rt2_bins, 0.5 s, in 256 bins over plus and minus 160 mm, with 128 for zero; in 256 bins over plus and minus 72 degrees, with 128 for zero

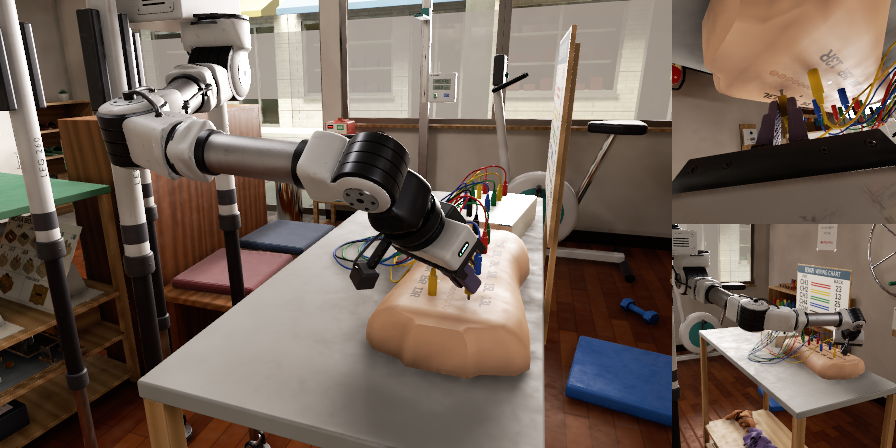R 777 -268 873, 37 59 -72, -83 55 2, 10. Base. Camera 847 -860 1130, -37 88 -30, 92 38 -3

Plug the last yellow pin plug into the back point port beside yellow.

0 128 128 122 128 128 128 254 128 128 128
